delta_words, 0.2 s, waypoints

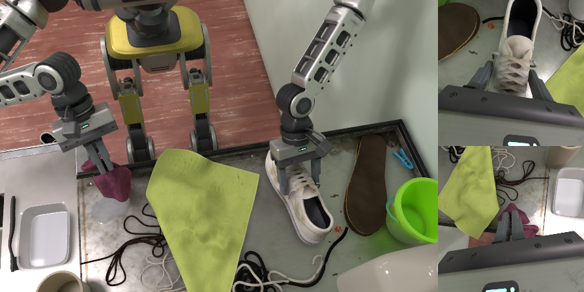R -209 713 313, 27 83 -49, -88 0 -48, 5. L 215 796 310, 18 82 -54, -95 0 -31, 69. Camera 1741, 3 89 45, 100 -4 0

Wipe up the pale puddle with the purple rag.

R left 33 away 8 tipaway 1 cw 2 tipleft 1 open 2 L right 0 tipaway 0 close 9
